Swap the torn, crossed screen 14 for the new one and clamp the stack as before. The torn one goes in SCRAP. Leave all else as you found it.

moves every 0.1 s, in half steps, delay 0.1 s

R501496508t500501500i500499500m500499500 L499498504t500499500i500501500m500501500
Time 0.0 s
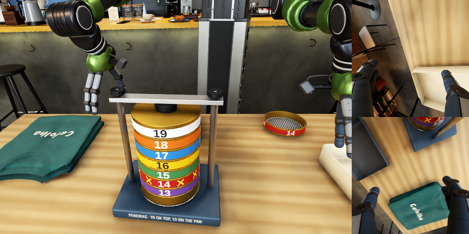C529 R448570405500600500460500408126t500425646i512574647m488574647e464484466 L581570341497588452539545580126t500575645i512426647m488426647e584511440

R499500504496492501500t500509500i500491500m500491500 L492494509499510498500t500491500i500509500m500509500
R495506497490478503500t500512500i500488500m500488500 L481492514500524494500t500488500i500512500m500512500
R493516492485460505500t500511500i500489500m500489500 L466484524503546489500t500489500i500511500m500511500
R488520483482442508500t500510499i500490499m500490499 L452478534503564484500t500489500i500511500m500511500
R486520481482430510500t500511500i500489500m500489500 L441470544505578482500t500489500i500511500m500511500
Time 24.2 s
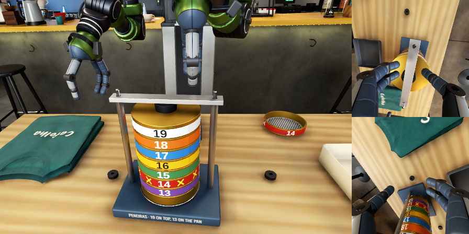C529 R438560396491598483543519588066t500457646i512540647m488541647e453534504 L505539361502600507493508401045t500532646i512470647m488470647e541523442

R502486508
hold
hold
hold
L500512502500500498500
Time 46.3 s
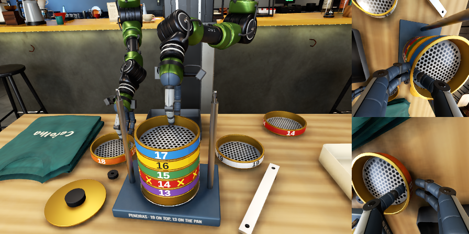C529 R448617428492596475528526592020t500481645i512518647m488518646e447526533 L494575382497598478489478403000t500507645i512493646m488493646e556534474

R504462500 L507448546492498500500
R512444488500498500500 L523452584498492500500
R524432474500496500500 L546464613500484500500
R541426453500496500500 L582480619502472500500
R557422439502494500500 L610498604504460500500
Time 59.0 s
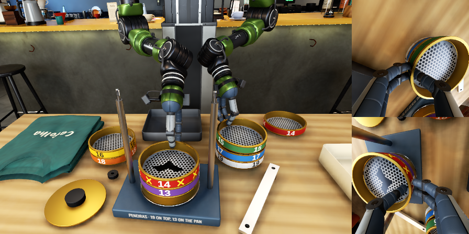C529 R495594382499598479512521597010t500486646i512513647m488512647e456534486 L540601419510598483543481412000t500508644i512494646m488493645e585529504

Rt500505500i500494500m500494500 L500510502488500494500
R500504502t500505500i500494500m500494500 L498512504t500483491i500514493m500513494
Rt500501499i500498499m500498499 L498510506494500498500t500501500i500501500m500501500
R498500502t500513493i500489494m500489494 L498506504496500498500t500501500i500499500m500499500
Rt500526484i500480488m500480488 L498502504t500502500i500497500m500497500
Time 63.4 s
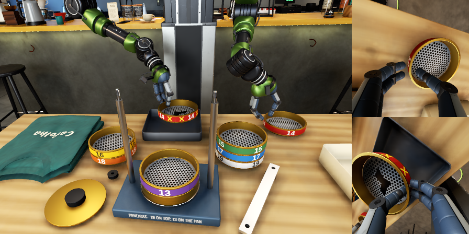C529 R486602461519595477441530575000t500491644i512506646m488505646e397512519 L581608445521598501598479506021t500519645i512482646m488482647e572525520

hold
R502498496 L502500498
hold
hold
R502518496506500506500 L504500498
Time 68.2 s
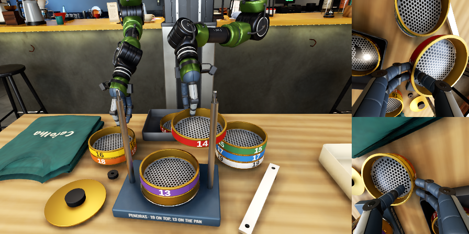C529 R448602427494598479529521593021t500480645i512518647m488518647e448524537 L506582404504597478513478403000t500509645i512493645m488493646e571534488

L436498381500542502500
L469514402500524502500
L491528436498512502500
L502528472
hold
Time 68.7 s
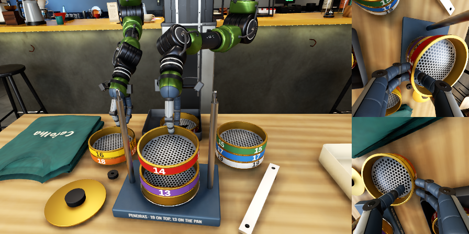C529 R447602427494598479529521593021t500480645i512518647m488518647e448524537 L494585384498598479489479403000t500509645i512493645m488493646e557534476

L504502500
hold
hold
hold
hold
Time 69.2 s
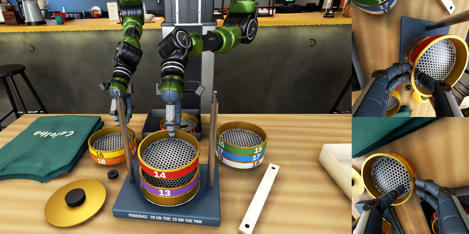C529 R448602427494598479529521593021t500480645i512518647m488518647e448524537 L494586383498598479489478403000t500509645i512493645m488493646e557534475

L500512500498500502500
L500528500
L500530498496502502500
L500522496
L500516496492500502500
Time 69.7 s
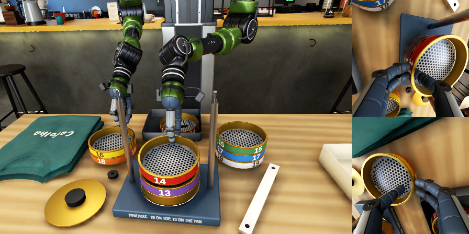C529 R448602427494598479529521593021t500480645i512518647m488518647e448524537 L494591382497597478488478403000t500509645i512493645m488493646e557534475

L500514496488500502500
L500512500486500502500
L502512504t500475485i500518491m500519490
L502510504492500500500t500491496i500507497m500507497
L502508506494500500500t500501500i500499500m500499500
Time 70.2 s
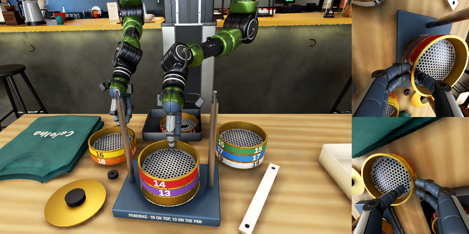C529 R448602427494598479529521593021t500480645i512518647m488518647e448524537 L494595382496596472489471405000t500509645i512493645m488493646e557534476

Lt500502500i500498500m500498500
L502502504t500503500i500497500m500497500
Lt500503499i500496500m500496500
Lt500507499i500492500m500491500
Lt500506500i500493501
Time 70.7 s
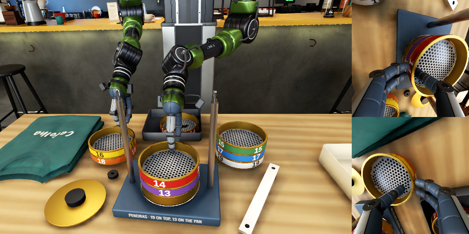C529 R448602427494598479529521593021t500480645i512518647m488518647e448524537 L494596382496595470489469405008t500514645i512488646m488489646e558534477

Lm500494501
hold
hold
L502500502i500499500
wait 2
L502474502
L506450506500498500500
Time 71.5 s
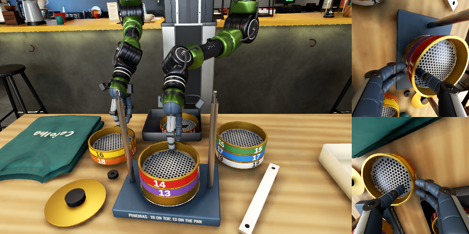C529 R448602427494598479529521593021t500480645i512518647m488518647e448524537 L494596382496595470489469405020t500519645i512482646m488482647e558534477

L532436528500488500500
L567444553502476500500
L601468580506464500500
L621490596508458502500
L632506606510454502500
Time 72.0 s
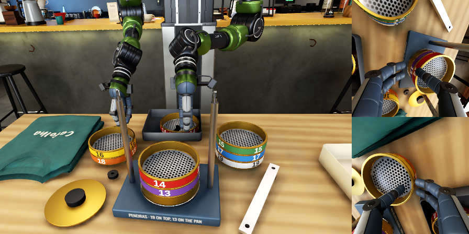C529 R448602427495598479529521593021t500480645i512518647m488518647e448524537 L507585392500596471504471404020t500519645i512482646m488482647e565534484

L634514608510452502500
L630520606510452500500
L618524598508454500500
L587538573506466500500
L553548543504480500500
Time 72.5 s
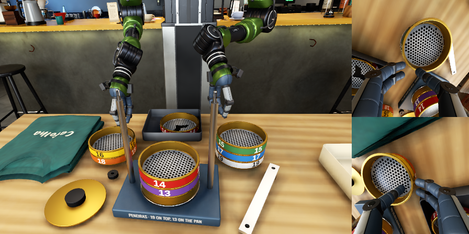C529 R448602427494598479529521593021t500480645i512518647m488518647e448524537 L535589415507598479537478410020t500519645i512482646m488482647e583530502

L522538518
L506520506
hold
L500502500500500498500
L500500500
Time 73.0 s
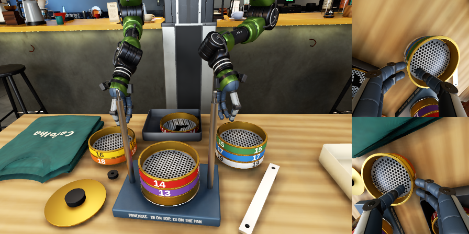C529 R448602427494598479528521593021t500480645i512518647m488518647e448524537 L540595419508598481543479412020t500519645i512482646m488482647e586528506

hold
L500502502
L500514502
L500526500t500497500i500504500m500505499
L500534500t500496500m500506499
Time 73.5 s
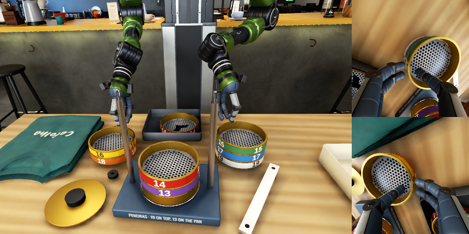C529 R448602427494598479528521593021t500480645i512518647m488518647e448524537 L540596419509598481542479412020t500519645i512482646m488482647e586528506

L500534500i500505500m500505500
L500528500t500496500i500505500m500504500
L500522500t500496500i500505500m500504500
L500514500t500496500i500505500m500505500
Lt500496500i500505500m500505500
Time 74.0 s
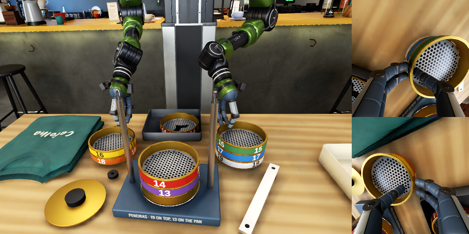C529 R448602427494598479528521593021t500480645i512518647m488518647e448524537 L540603419509598481543479412007t500513645i512489647m488489646e585529504

Lt500496500i500505500m500505500
Lt500496500i500505500m500505500
Lt500495498i500505498m500505498
Lt500482490i500514493m500514493
Lt500471480i500523486m500523486
Lt500469478i500525485m500525485
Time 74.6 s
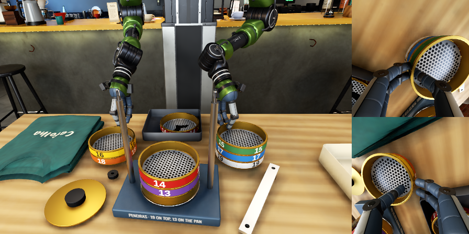C529 R448602427494598479528521593021t500480645i512518647m488518647e448524537 L540604419509598481542479412000t500509645i512494646m488494646e585529504

Lt500469479i500526485m500525485
Li500525485
hold
hold
L498496500
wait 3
L500482502490500496500
L496466500484500492500
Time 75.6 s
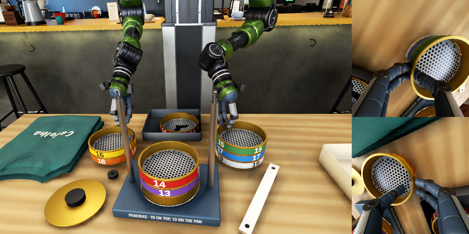C529 R448602427494598479528521593021t500480645i512518647m488518647e448524537 L539603419509598481543479412000t500508644i512494646m488494646e585529504

L482446494486506494500
L464432487494512496500
L432418473500524498500
L401410459502534500500
L377412448502544502500
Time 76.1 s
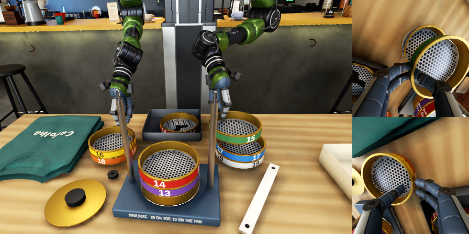C529 R448602427494598479528522593021t500480645i512518647m488518647e448524537 L531590415509596475533473410000t500508644i512494646m488494646e586529501

L369422442504548502500
L365444432504550500500
L369462418504548500500
L394476396502540500500
L424484379502528502500
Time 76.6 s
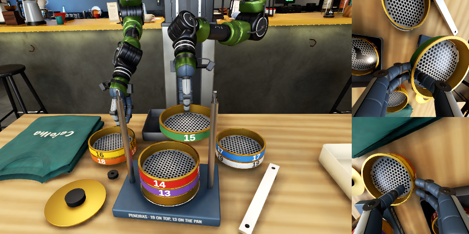C529 R448602427494598479529521593021t500480645i512518647m488518647e448524537 L502577400500597477499477403000t500508644i512494646m488494646e570534487

L460506399500516502500
L485524432500508502500
L500526470
hold
hold
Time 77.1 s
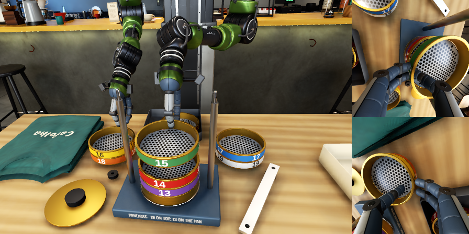C529 R448602427494598479529521593021t500480645i512518647m488518647e448524537 L494579383498598479489479403000t500509644i512494646m488494646e556534475

L502498502
hold
R500502500 L502502500
R502512502 L502514500502500500500
R502526502t500504500i500495500m500495500 L502528500506500500500
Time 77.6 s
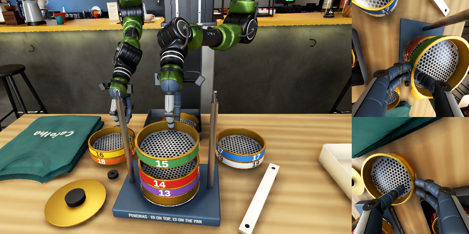C529 R448602427494598479529521593021t500480645i512518647m488518647e448524537 L494580383498598479489479403000t500508644i512494646m488494646e556534475

R502534502i500494500m500494500 L502530498
R502534502t500505500i500494500 L502522496500500500500
R502528502t500505500i500494499m500494499 L500516496494500500500
R500520504t500505500i500494499m500494499 L500514496490500500500
R500512502t500505500i500494500m500495500 L500514500486500502500
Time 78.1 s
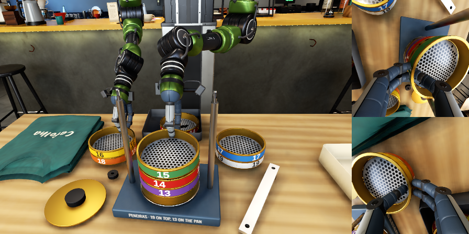C529 R448609427494598479529521593008t500486645i512511647m488511647e448525535 L494586382498598481489481403000t500508644i512494646m488494646e555534474

Rt500505500m500496500 L502512504t500476486i500519490m500519490
Rt500505500i500501500m500501500 L502510506492500502500t500491496i500507497m500507497
Rt500506498i500495498m500495498 L502508506494500500500t500501500i500499500m500499500
Rt500518490i500484492m500485493 Lt500502500i500498500m500498500
Rt500528481i500474486m500475487 Lt500503500i500497500m500497500
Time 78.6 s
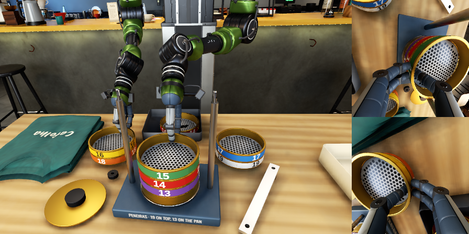C529 R448610427494598479528521593000t500491646i512508647m488508646e448525534 L494589382497597475489474404001t500511645i512493646m488493646e557534475

Rt500530478i500473484m500474485 Lt500503499i500496500m500496500
Rt500530478i500473484m500474485 Lt500509500i500490500m500490500
Rt500530479 Lt500507500
Lt500504501
hold
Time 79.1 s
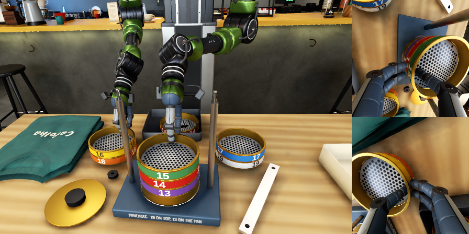C529 R448611427495598480529521594000t500492644i512506646m488507646e448525534 L494589382497597474489474404018t500519645i512484646m488484646e557534476

R502496502 L502500504
hold
hold
L502500502
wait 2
R502480502490500502500 L502478502
R504464502484500504500 L506456506
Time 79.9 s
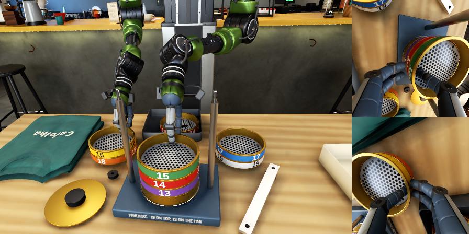C529 R448611427495598480529521594000t500492644i512506646m488507646e448525534 L495589382497597474489474404020t500519645i512482646m488482646e557534476

R514440496484498504500 L522442520500492500500
R526422488492494502500 L547444539500484500500
R552398471498490502500 L575470563500472502500
R575384461502488500500 L599502580502464500500
R595376455502484500500 L609530590504460500500
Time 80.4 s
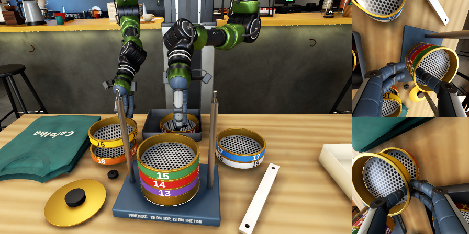C529 R452597425493596473526528593000t500492644i512506646m488506646e443523537 L502579388499597474497474404020t500519645i512482646m488482646e563535481

R605380452502482500500 L611546592506460500500
R617396444502480500500 L611554592506460500500
R625418434504480500500 L611556590504460500500
R627444414504480500500 L603556584504462500500
R620466396504484500500 L591558575502466500500
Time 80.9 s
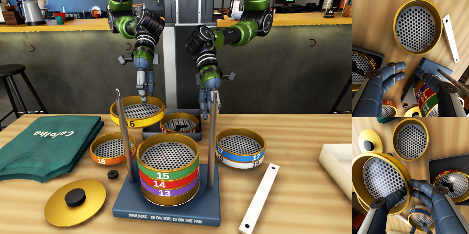C529 R476573413497597475513525596000t500492644i512506646m488506646e438530519 L526589408506597478527477406020t500519645i512482646m488482646e579532498

R594480377504494500500 L563558553502476500500
R562488367502506498500 L534556531
R528506392500510498500 L512538514
R507524430
R498526470498504500500
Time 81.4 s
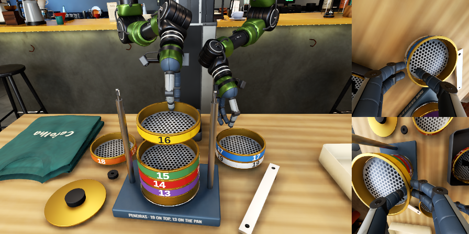C529 R495569387498598479510521597000t500492644i512506646m488506646e455534489 L540601419509598481542479412020t500519645i512482646m488482646e586528505

hold
hold
hold
hold
hold
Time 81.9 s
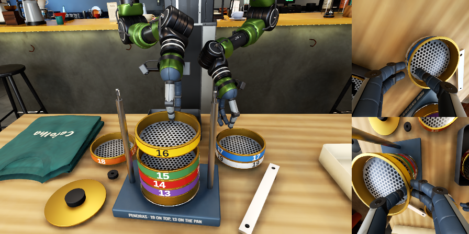C529 R495573383497598479511522597000t500492644i512506646m488506646e456534486 L540602419509598481542479412020t500519645i512482646m488482646e586528505

L500500500500498500500
hold
hold
R498498504
hold
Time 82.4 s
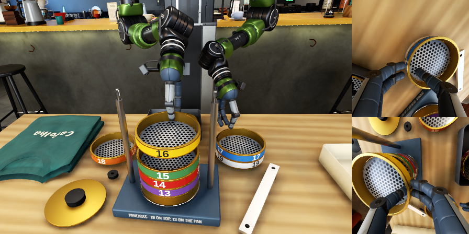C529 R495573383497598479511521597000t500492644i512506646m488506646e456534486 L540602419509598481543479412020t500519645i512482646m488482646e585529504

hold
hold
hold
R498512500502500500500 L498512502
R498528498506500498500 L498526502t500496500i500503500m500503500
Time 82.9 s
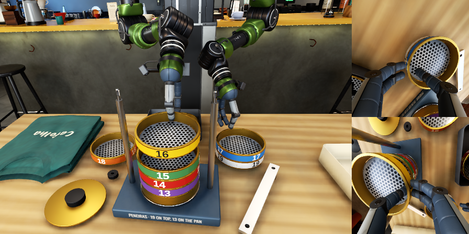C529 R495573383497598479511521597000t500492644i512506646m488506646e456534486 L540602419509598481543479412020t500519645i512482646m488482646e585529504

R498532496 L498534502t500495500i500504500m500504500
R498524496500500500500 L498534500t500495500
R498516496492500500500 L498528500t500495500i500504500m500504500
R498514498488500500500 L500522502t500495500i500504500m500504500
R500512502486500500500 L500512504t500495500i500504500m500504500
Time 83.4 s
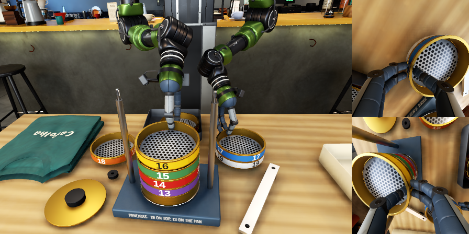C529 R494580381498598480512520597000t500492644i512506646m488506646e457534485 L539609419509598481543479412009t500513646i512487646m488487646e584529503

R500512504490500502500t500524486i500479490m500480490 Lt500495500i500504500m500504500
R500510506492500502500t500509496i500493497m500493497 Lt500497500i500504500m500504500
R500508506t500499500i500501500m500501500 L500500502t500500499i500504500m500504500
Rt500498500i500502500m500502500 Lt500498499i500499500m500499500
Rt500498499i500503500m500503500 Lt500485493i500509496m500509496
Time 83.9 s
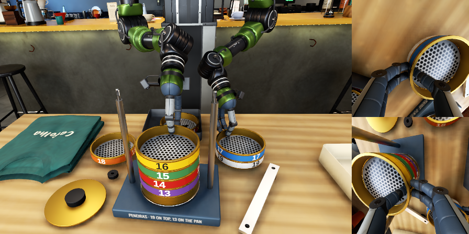C529 R495582382497597474511526596001t500490645i512508646m488508646e455534488 L539610419509598481543479412002t500510646i512491647m488491647e584529503

Rt500497499i500504500m500504500 Lt500473484i500518490m500518490
Rt500492500i500509500m500509500 Lt500467476i500526485m500526485
Rt500491500 Lt500469478
Rt500495501m500506501
Ri500503501m500503501
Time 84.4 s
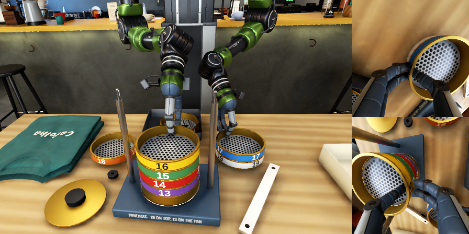C529 R495582382497597474511526596018t500481645i512516646m488516646e455534488 L540611419509598481543479412000t500506644i512492645m488492645e583530503

L498496502
Rm500501500 L496496502
hold
hold
hold
hold
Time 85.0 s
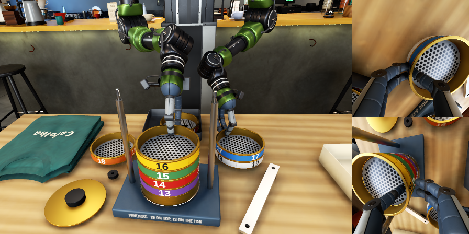C529 R494582382497597474511526596020t500481645i512518647m488518646e455534488 L539610419509598481543479412000t500506644i512492645m488492645e583530502

R500478502
R496458506 L500494502498500498500
R480444520498502500500 L500482502490500494500
R457446543498504500500 L496466502484502492500
R429472567500506498500 L488442500486504494500
R407504585502508498500 L476420494494506496500
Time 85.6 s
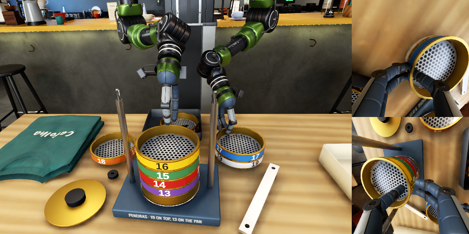C529 R491574384497596473512527596020t500481645i512518647m488518646e453535491 L539608419511597477542475413000t500506644i512492645m488492645e585529502

R397540592504508498500 L456392485498512498500
R399562592504508500500 L434372477502516500500
R403574589504510500500 L422360471502522500500
R405578589504510500500 L418360469502526502500
R407580591504510500500 L405372463502534502500
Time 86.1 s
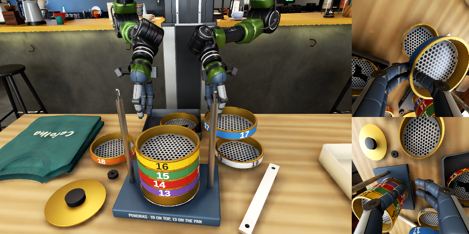C529 R470582404497597476519524595020t500481645i512518647m488518646e444532514 L529585415510596475533473410000t500506644i512492645m488492645e584530499

R411580595504510500500 L393390454502540502500
R419578591502512500500 L381422436504546500500
R431576581502512502500 L379452418502548500500
R453570557 L398474392502542500500t500470480
R476560532 L426488377502532500500
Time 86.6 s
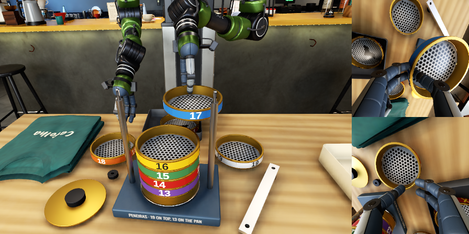C529 R451600424495598479527522594020t500481645i512518647m488518646e446525534 L504563403501597477504477403000t500506644i512492645m488492645e568534485

R492540512 L460508395502520502500
L485528430500510502500
L500528470498504502500
R502498504500500500500
hold
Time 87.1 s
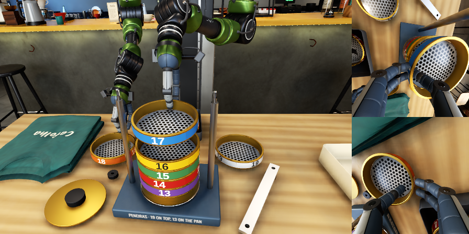C529 R448609427494598479528522594020t500481645i512518647m488518646e448525535 L494565383498598479489479403000t500506644i512492645m488492645e555534473

hold
hold
hold
L502498500
R502498500 L502498500
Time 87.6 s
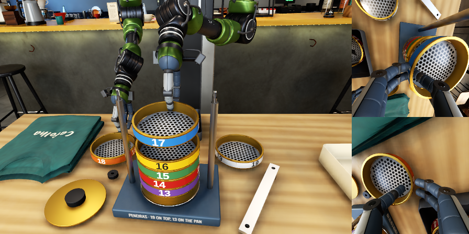C529 R448609428494598479528521594020t500481645i512518647m488518646e448525535 L494566383497598479489479403000t500506644i512492645m488492645e555534473

L504500500496500500500
hold
hold
hold
R502514502 L502514498502500500500
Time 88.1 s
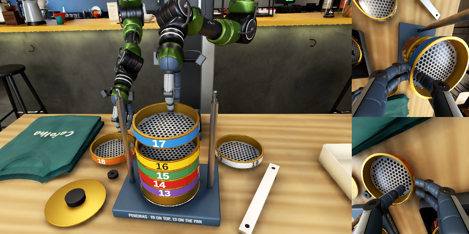C529 R448609428494598479528521594020t500481645i512518647m488518646e448525535 L494566382497597478489478403000t500506644i512492645m488492645e555534474

R502528502t500504500i500495500m500496500 L504528496504500500500
R502536502t500505500i500494500m500495500 L504530494
R502534500t500505500i500494500 L502522494498500502500
R502528500t500505500i500494499m500495500 L500516496494500502500
R500520502t500505500i500494499m500495500 L500514498490502502500
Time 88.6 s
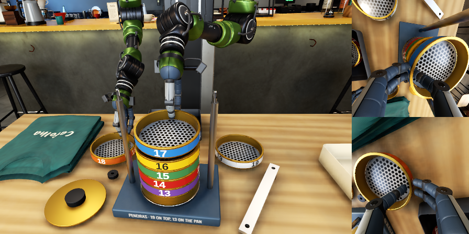C529 R448614427494598479528521594011t500485645i512513647m488514646e448526533 L495572381498598480489480403000t500506644i512492645m488492645e555534473

R500512504t500505500i500494500m500495500 L500512502488502502500
Rt500505500i500495500m500495500 L502512504488500500500t500477486i500520490m500520490
Rt500505500i500501500m500495500 L502510506t500492496i500507497m500507497
Rt500501499i500498499m500498500 L502508506494500500500t500501500i500499500m500499500
Rt500514493i500488495m500491496 Lt500502500i500498500m500498500
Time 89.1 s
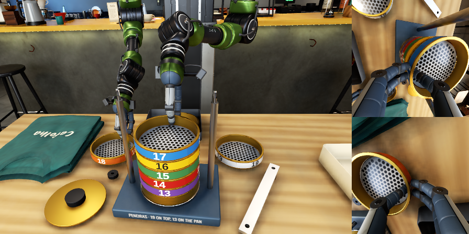C529 R448617428494598479528522594001t500490646i512508647m488508647e448526532 L495575381497596474489474404000t500507645i512492645m488492645e557534475

Rt500525484i500478489m500481489 Lt500502500i500497500m500497500
Rt500533476i500472484m500474484 Lt500503499i500496500m500496500
Rt500532477 Lt500510500i500491501m500492501
R502498500 Lt500510500i500493501m500494501
Rm500476486 Lt500507501
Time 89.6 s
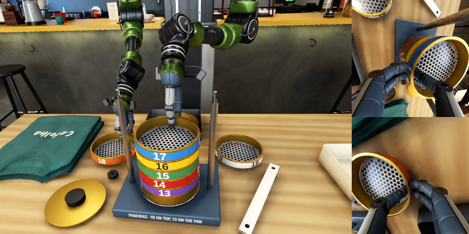C529 R448617428494598480528521594000t500492644i512506646m488506646e448526532 L495576381497596472488472405009t500513645i512487646m488486646e558534476

Lm500498500
hold
Lm500499500
L500498504
hold
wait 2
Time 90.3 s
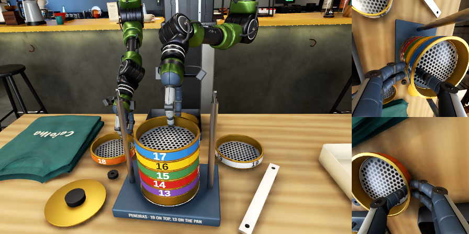C529 R448617427494598480528521594000t500492644i512506646m488506646e448527531 L495576381497596472488472405021t500520646i512482646m488482646e558534476

L502476502
L508452506500498500500
L530440526498488502500
R500496502498500500500 L559450551498476502500
R500484504490500502500 L587496575502466500500
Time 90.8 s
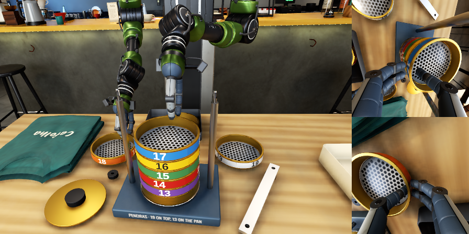C529 R448617427494598480528521594000t500493644i512506646m488506646e448527531 L496569383497596472491472405021t500520646i512482646m488482646e558534477

R504464502484502504500 L601546586504462500500
R516436492486506504500 L607586588506460500500
R528410478492510502500 L605604588508462500500
R545382465496514502500 L603608586508462500500
R561366459500518500500 L601610584506464500500
